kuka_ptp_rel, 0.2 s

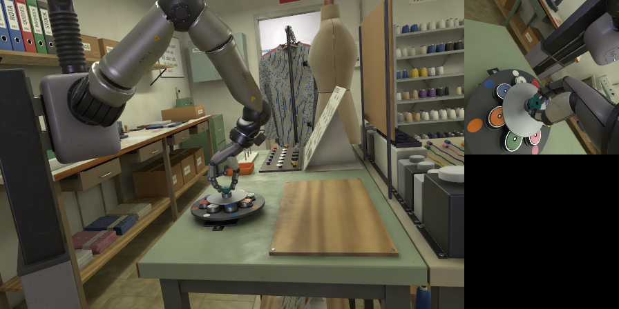R joints 144 38 -5 112 -20 -64 -151, 312 -260 60, 0 0 -100, -84 55 0, 17, tips 13 23 104, 20 54 105, 5 53 105, -8 34 54. Torso joints 804. Base. Camera -76 -975 304, 49 85 -20, 85 -52 -11

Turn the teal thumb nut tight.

GRIP(1.2)
SET_thumb({thumb_x 1.2, thumb_y 7.6, thumb_z -4.4})
SET_index({index_x -1.0, index_y -4.1, index_z -1.5})
SET_middle({middle_x 0.0, middle_y -4.1, middle_z -2.2})
